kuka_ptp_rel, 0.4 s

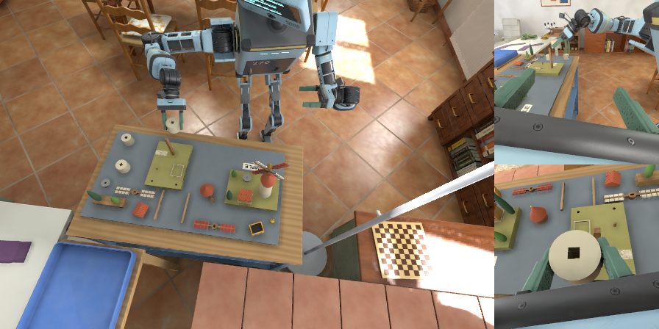R joints 146 102 -106 124 -116 57 35, 488 -512 982, 77 -9 -63, -12 -99 0, 58. L joints 67 14 -7 112 106 -87 131, 449 72 1061, -15 -99 -7, -96 17 -24, 110. Torso joints 354. Base. Camera 1145 -319 1862, -44 10 -89, 15 99 4

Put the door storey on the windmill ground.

R: PTP_REL {A1 -1.24, A2 -3.16, A3 -0.35, A4 -6.58, A5 1.59, A6 -3.40, A7 -2.97}
R: GRIP(48.1)
